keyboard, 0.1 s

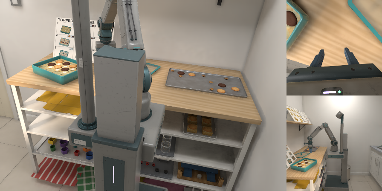R -191 515 1265, -1 100 0, 95 0 30, 59. Base. Camera 630, 3 50 86, 100 -6 0

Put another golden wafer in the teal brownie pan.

> d29 s3
